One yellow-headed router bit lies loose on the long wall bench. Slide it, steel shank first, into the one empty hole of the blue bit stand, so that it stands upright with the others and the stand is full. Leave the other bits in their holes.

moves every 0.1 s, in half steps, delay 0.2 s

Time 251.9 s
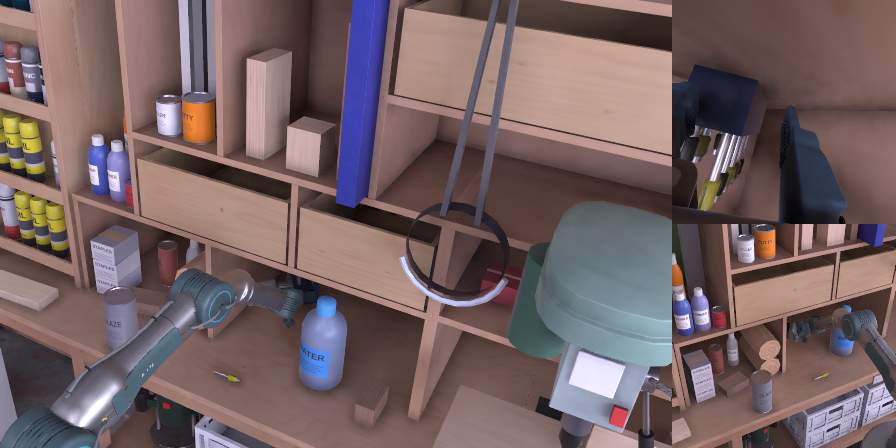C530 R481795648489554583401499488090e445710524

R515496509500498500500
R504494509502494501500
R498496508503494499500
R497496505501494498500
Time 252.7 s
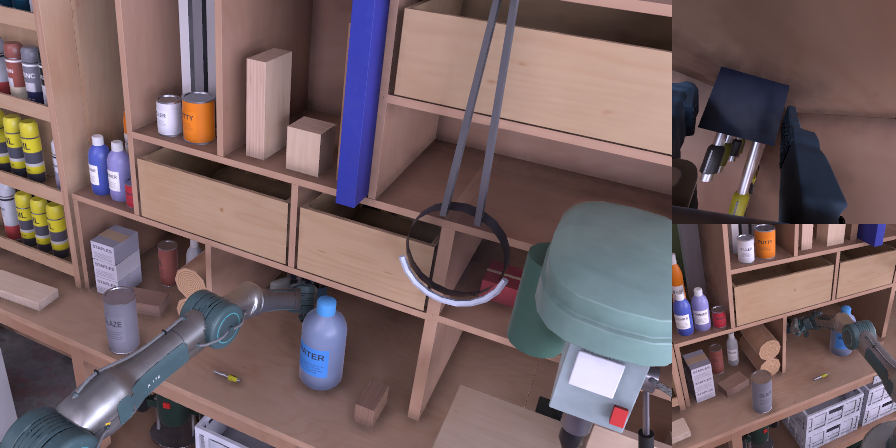C530 R488795652486555583401500483090e449723524

R497496493500500500460
R497496493500500500460
R498496496502500501460
R498496496502500501460
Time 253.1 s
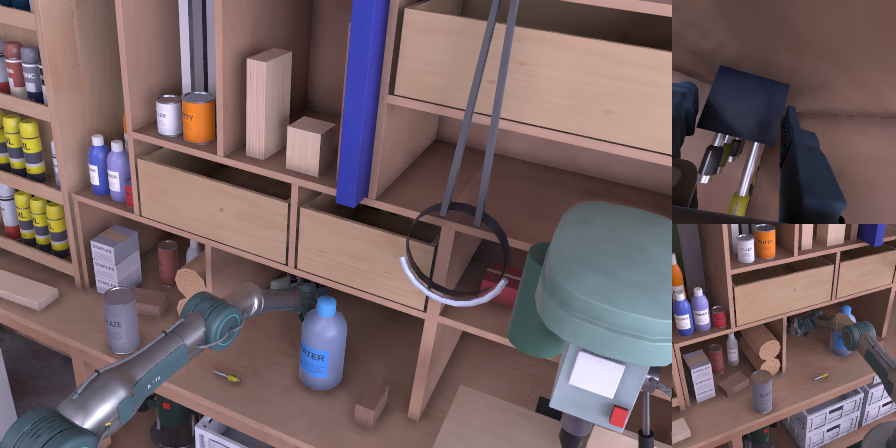C530 R488795652485555582402500483090e449724525

R495498497500500500490
R495498497500500500490
R495498497500500500490
hold
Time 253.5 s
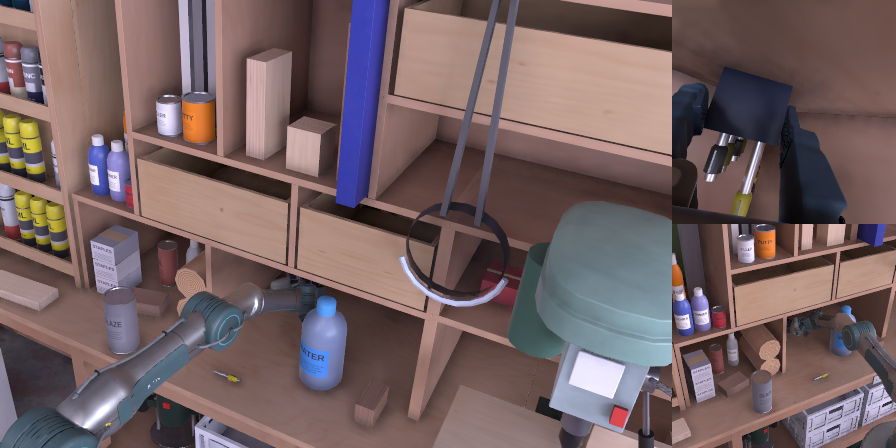C530 R488795652486554583402500483083e449724524

hold
hold
hold
hold
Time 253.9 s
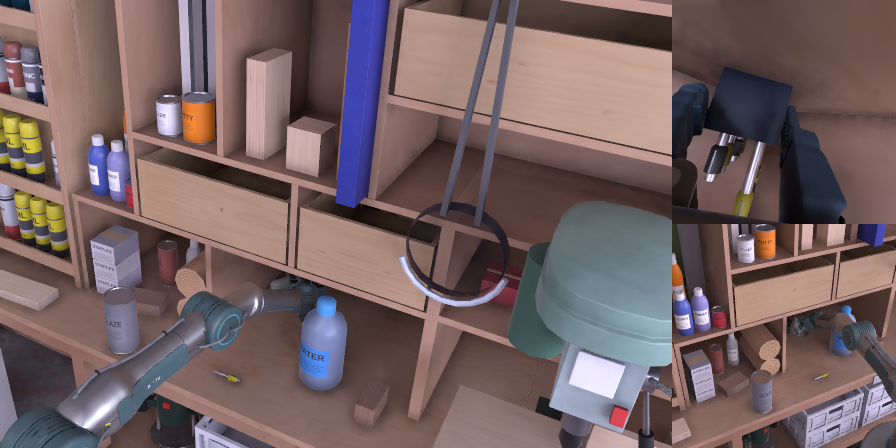C530 R488795652486554583401500483083e449724524

R490496494502506501500
R486496489502514501500
R483494482500520500500
R482494475499520502500
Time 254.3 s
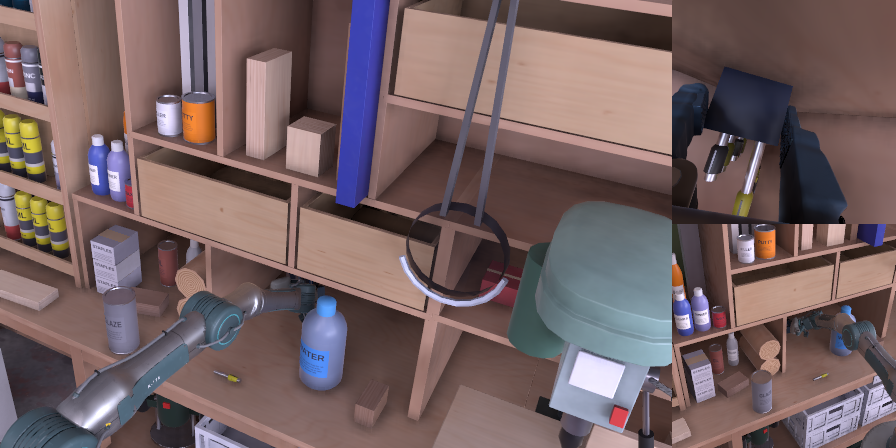C530 R488795652487554583401500484083e449722525

R481492462499522502500
R478492451499522502500
R476492440499520502500
R477492434499516502500
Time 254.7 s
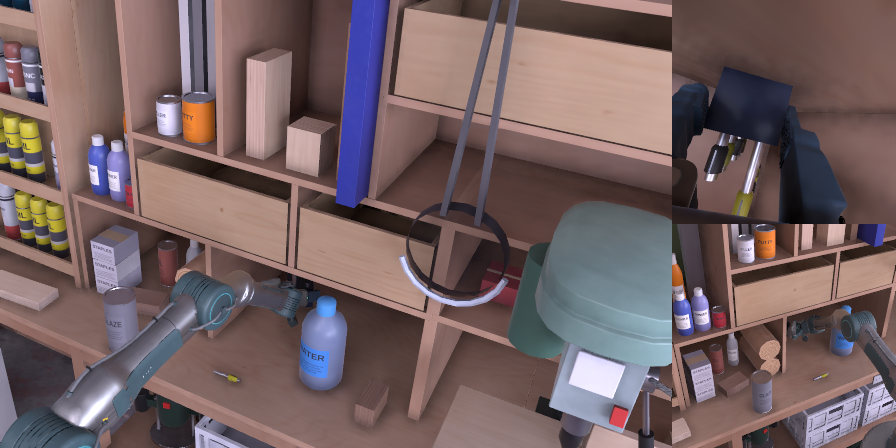C530 R485795649499553584400500499083e444709524

R478492433500514500500
R476494432500514500500
R473494437500516500500
R469494439499516502500
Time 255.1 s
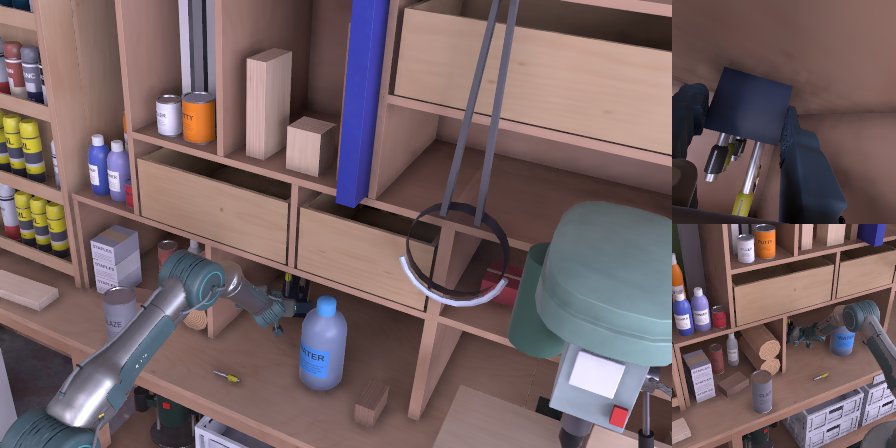C530 R481795636510554584401500512083e440694521

R466494441499516502500
R464494440500516500500
R463494442500518500500
R463494445499520502500
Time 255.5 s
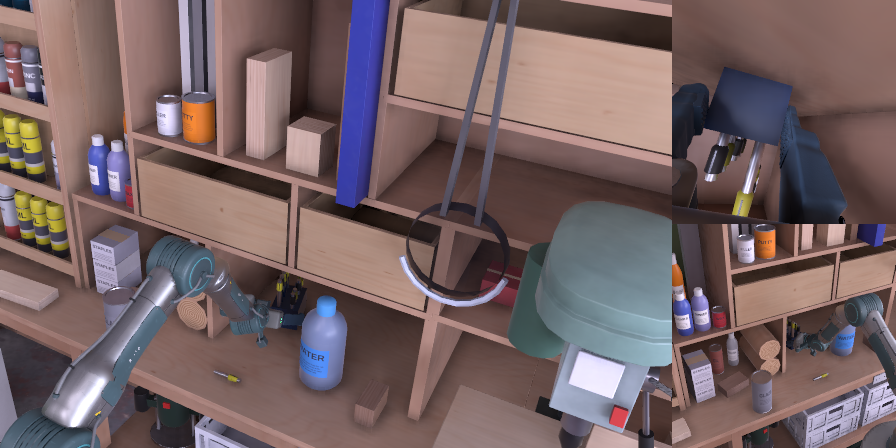C530 R475795624520554582403500524082e435685518

R467494451499522502500
R468494457500522500500
R470494461500522500500
R472494462500522500500
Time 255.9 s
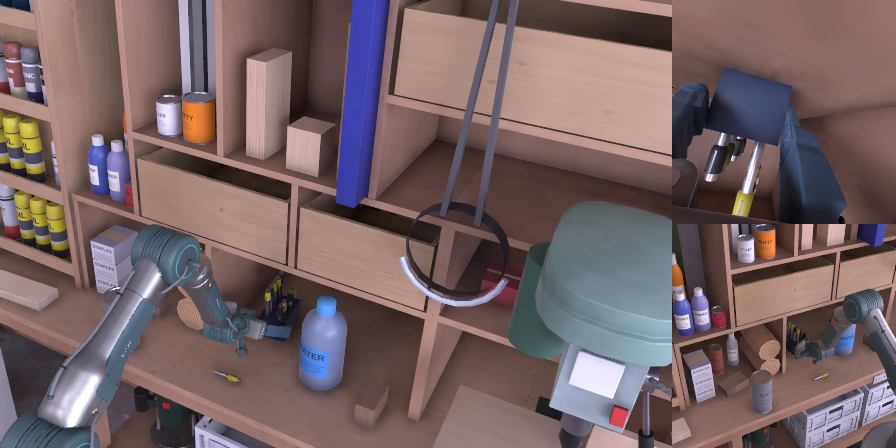C530 R468795612532554578407500538082e428678517

R473494464500522500500
R473494467500522500500
R477494469500522500500
R478494470500522500500
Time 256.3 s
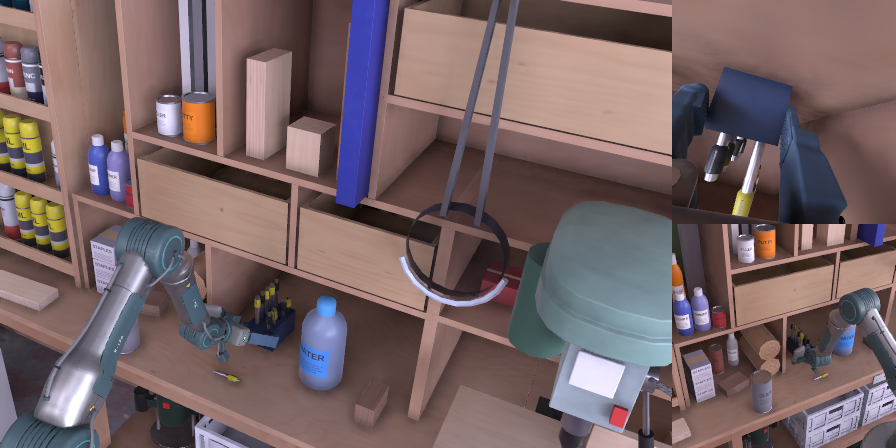C530 R463795604544554572415500552082e420674518

R480496471500522500500
R481496474500520500500
R483496478500516500500
R487496483500512500500
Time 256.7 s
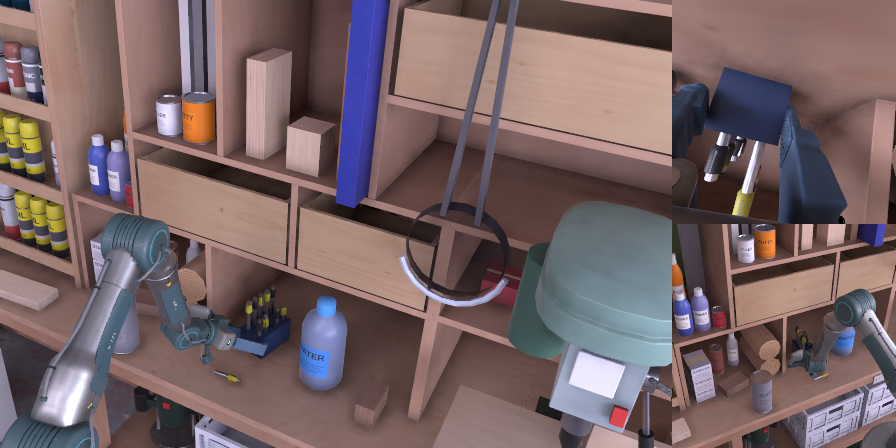C530 R459795598555555564424500565082e413673519

hold
hold
hold
R499496497501500498510
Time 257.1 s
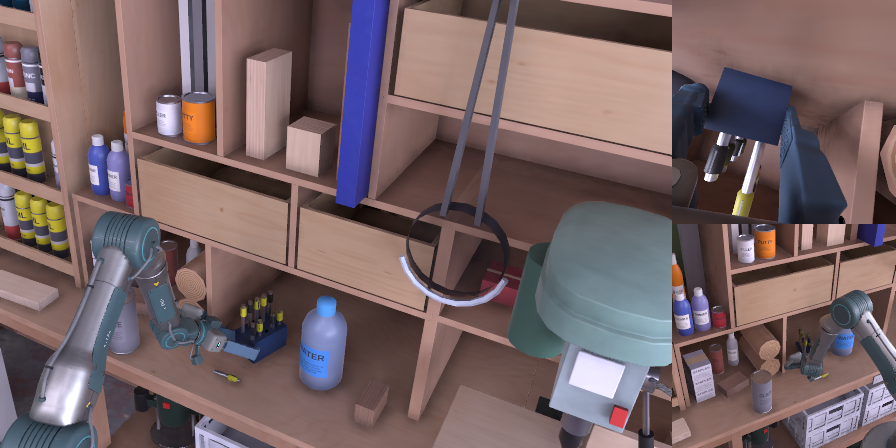C530 R456795595560555559430500572082e409673519

hold
hold
R498496496
R490492489
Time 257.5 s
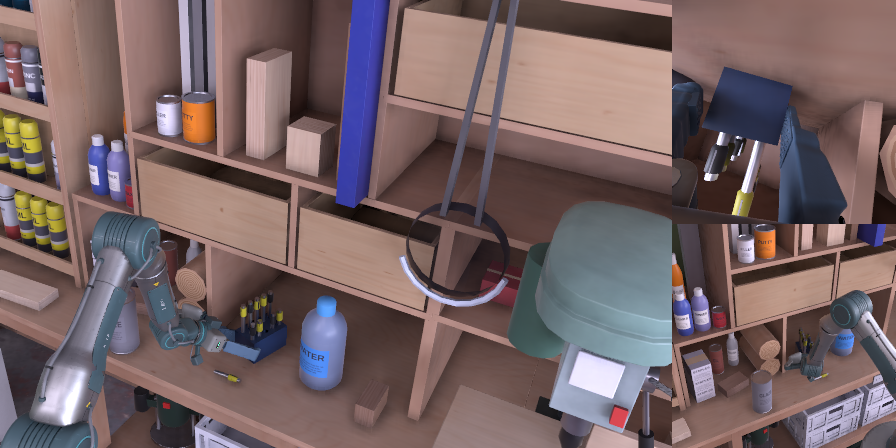C530 R456795595560554559430500571090e409673519

R474484477
R460470466501502503500
R454452460503502507500
R463450461505504515500
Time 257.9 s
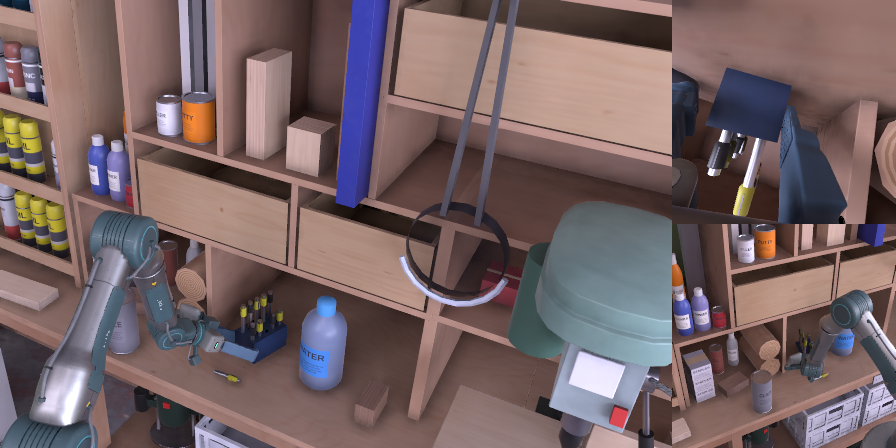C530 R454794594560554559430500571090e408671518

R480464467508506526500
R495478474510508534496
R502480473509510539500
R503476472509510539486
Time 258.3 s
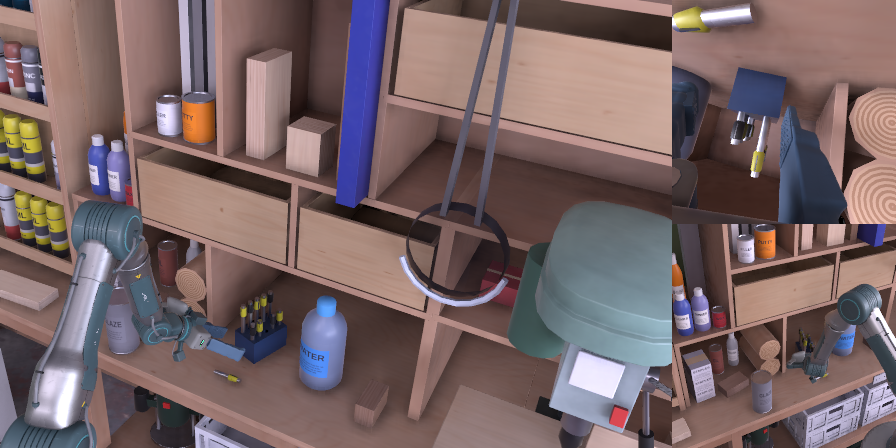C530 R447785586556558559432491573090e404661510

R506476471508512537500
R509480470506514536490
R512484470504516535500
R513488471504518535489
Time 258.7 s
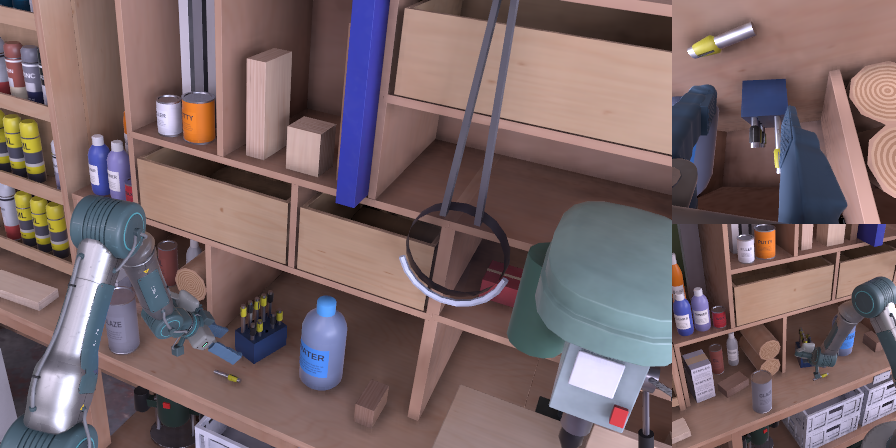C530 R448782581544567560443469577076e408654500

R515492472502520534500
R515498472501522533490
R515502472497524531500
R515508472496524530489
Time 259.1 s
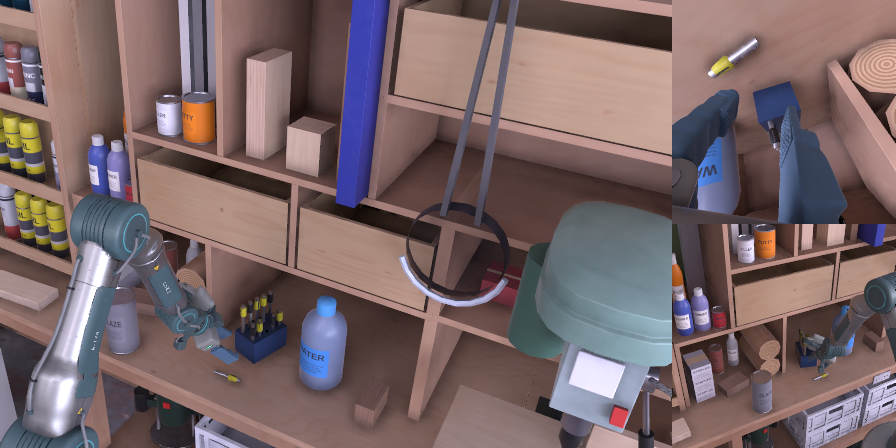C530 R450780576534575557463455582055e412650493

R517510473496526530500
R516512474496524526489
R513512480496520518500
R509512482495516516500
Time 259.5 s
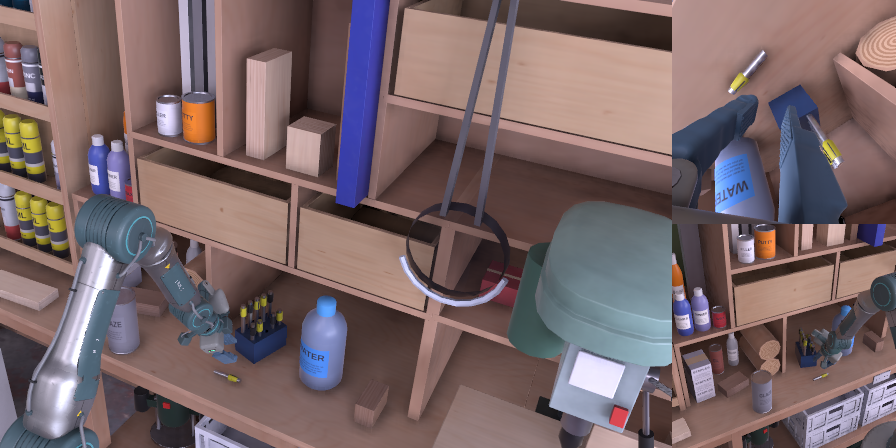C530 R454781571526583550488452587034e416649490

R508512484496516514500
R509512482493518515500
R510516480492520514500
R513518480492522514500
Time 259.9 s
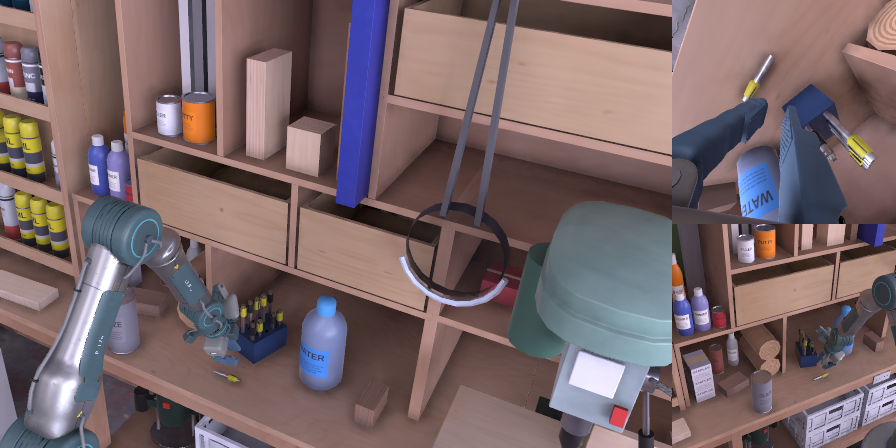C530 R456784568522587544506454589022e418649490

R514524478489528514500
R515528476486532515500
R513528475485530512500
R513522480489526510500
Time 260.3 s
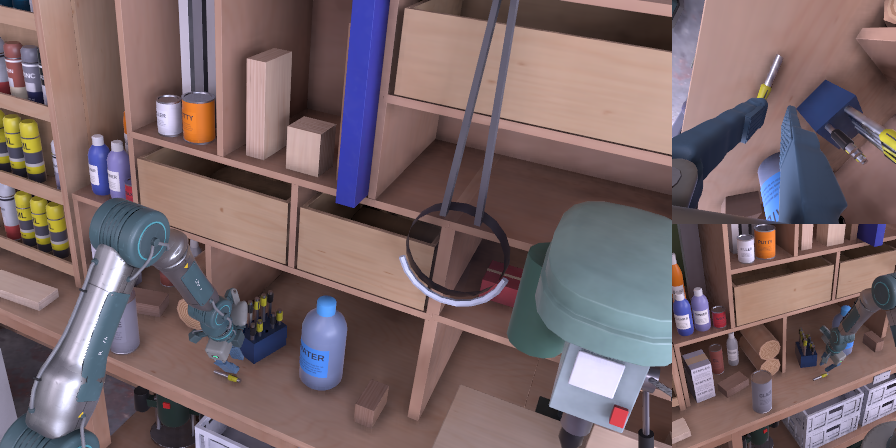C530 R458788564518592535524461589022e421651492

R508516484491520506500
R506510487495514504500
hold
hold
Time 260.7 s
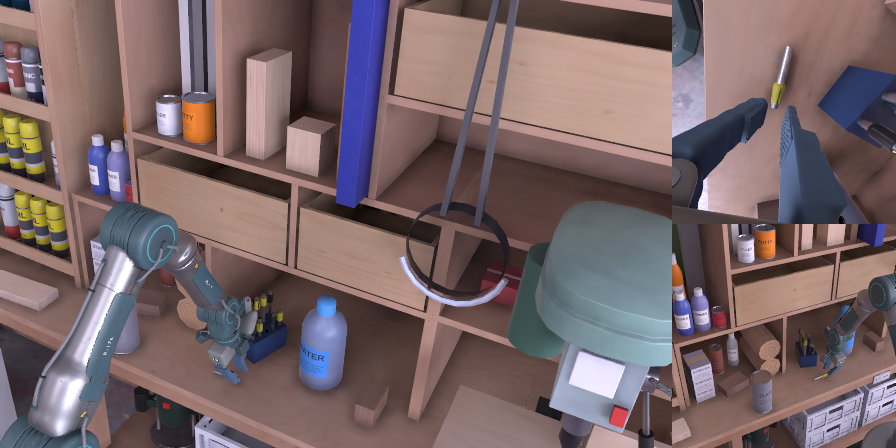C530 R461794560517596524543471585022e424655496

hold
R498498499
R498502499
R498506499
R497508501
